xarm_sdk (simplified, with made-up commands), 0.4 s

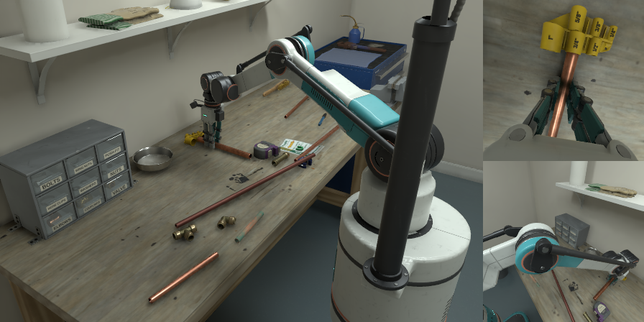R 828 -311 26, 7 0 -100, -4 -100 0, 21. Camera -138 884 786, 50 -72 -49, -83 -56 -1
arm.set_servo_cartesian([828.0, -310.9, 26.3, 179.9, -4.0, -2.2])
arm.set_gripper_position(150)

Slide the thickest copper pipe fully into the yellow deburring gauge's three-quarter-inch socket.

arm.set_servo_cartesian([840.2, -310.8, 25.9, 179.9, -3.9, -2.2])
arm.set_gripper_position(3)
